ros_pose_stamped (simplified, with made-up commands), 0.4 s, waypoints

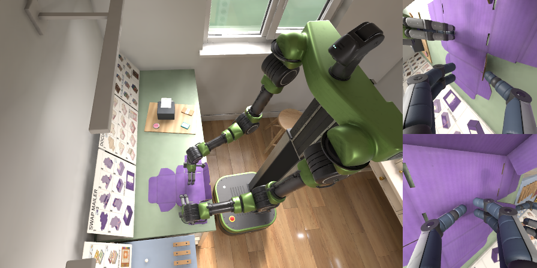R 482 -30 25, 13 58 -80, -1 81 58, 12, tips 0 -15 145, 12 14 147, -12 14 147. L 546 103 74, 9 -71 -70, 11 71 -70, 52, tips 0 36 146, 12 -34 146, -12 -34 146. Base. Camera 591 453 1387, -15 -51 -85, -98 18 6
right_pose: {position: {x: 0.4816, y: -0.0304, z: 0.0254}, orientation: {x: 0.015, y: 0.950, z: 0.307, w: 0.065}}
right_gripper: {position: 0.0117}
right_thumb: {thumb_x: 0.0000, thumb_y: -0.0146, thumb_z: 0.1447}
right_index: {index_x: 0.0115, index_y: 0.0142, index_z: 0.1467}
right_middle: {middle_x: -0.0115, middle_y: 0.0142, middle_z: 0.1467}
left_pose: {position: {x: 0.5462, y: 0.1032, z: 0.0736}, orientation: {x: 0.032, y: 0.921, z: -0.383, w: 0.063}}
left_gripper: {position: 0.0523}
left_thumb: {thumb_x: 0.0000, thumb_y: 0.0356, thumb_z: 0.1455}
left_index: {index_x: 0.0115, index_y: -0.0339, index_z: 0.1463}
left_middle: {middle_x: -0.0115, middle_y: -0.0339, middle_z: 0.1463}
base: {forward: 0.0000, left: 0.0000, turn_left: 0.000}

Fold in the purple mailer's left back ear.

right_pose: {position: {x: 0.4777, y: -0.0318, z: 0.0131}, orientation: {x: 0.016, y: 0.951, z: 0.304, w: 0.060}}
right_gripper: {position: 0.0459}
right_thumb: {thumb_x: 0.0000, thumb_y: -0.0486, thumb_z: 0.1496}
right_index: {index_x: 0.0115, index_y: 0.0145, index_z: 0.1470}
right_middle: {middle_x: -0.0115, middle_y: 0.0145, middle_z: 0.1470}
left_pose: {position: {x: 0.5572, y: 0.1225, z: 0.0403}, orientation: {x: -0.117, y: 0.912, z: -0.387, w: 0.071}}
left_gripper: {position: 0.0521}
left_index: {index_x: 0.0115, index_y: -0.0342, index_z: 0.1463}
left_middle: {middle_x: -0.0115, middle_y: -0.0342, middle_z: 0.1463}
